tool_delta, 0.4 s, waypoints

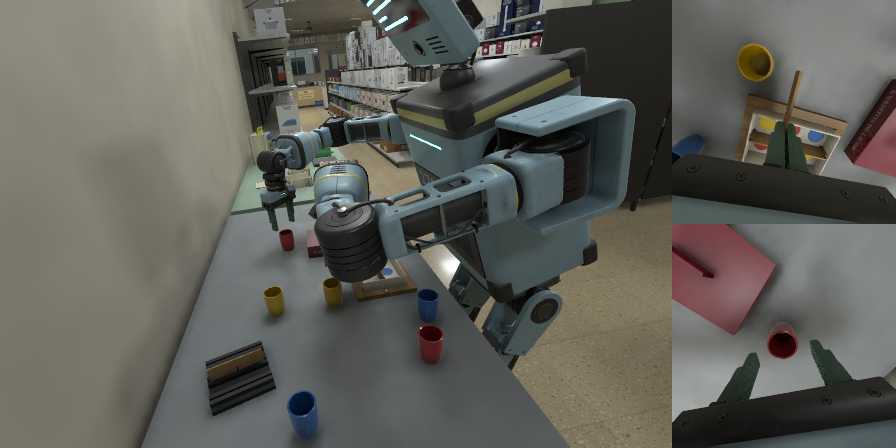R -224 442 987, 0 100 -1, -59 0 -81, 68. L -5 432 743, -1 100 0, -22 0 98, 2. Base. Camera 546, -4 43 90, 99 10 0

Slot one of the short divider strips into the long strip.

R500500500 L407553511500499507498
